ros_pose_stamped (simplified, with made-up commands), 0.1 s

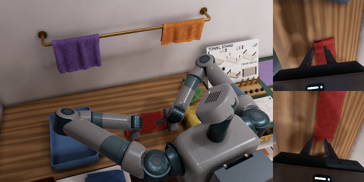R 444 -43 851, 43 -7 -90, 89 -15 44, 46. L 483 168 849, 43 -8 -90, 89 -14 43, 44. Base. Camera -296 489 2099, 62 -29 -73, -42 -91 0
right_pose: {position: {x: 0.4441, y: -0.0426, z: 0.8506}, orientation: {x: 0.746, y: 0.627, z: 0.144, w: 0.171}}
right_gripper: {position: 0.0460}
left_pose: {position: {x: 0.4829, y: 0.1685, z: 0.8486}, orientation: {x: 0.741, y: 0.633, z: 0.142, w: 0.172}}
left_gripper: {position: 0.0443}
base: {forward: 0.0000, left: 0.0000, turn_left: 0.000}

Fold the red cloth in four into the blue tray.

right_pose: {position: {x: 0.4408, y: -0.0526, z: 0.8794}, orientation: {x: 0.754, y: 0.633, z: 0.114, w: 0.133}}
left_pose: {position: {x: 0.4821, y: 0.1717, z: 0.8713}, orientation: {x: 0.697, y: 0.699, z: 0.093, w: 0.131}}
